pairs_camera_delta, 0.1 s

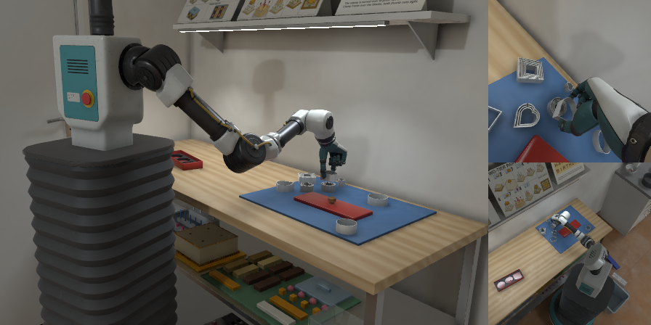R 297 36 1594, 0 97 24, 62 -19 76, 31, tips 15 14 124, 15 77 126, 7 44 67, -10 41 60, -22 41 54. Base. Camera 500, 1 -97 -25

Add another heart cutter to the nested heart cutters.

position x=-56 y=+1 z=+8 rotation rx=+0.2 ry=-17.1 rz=-3.8 grip=-15 thumb thumb_x=+0 thumb_y=+6 thumb_z=-1 index index_x=+0 index_y=-6 index_z=-1 middle middle_x=+0 middle_y=+0 middle_z=+0 ring ring_x=-1 ring_y=+1 ring_z=-1 little little_x=+0 little_y=+0 little_z=-1
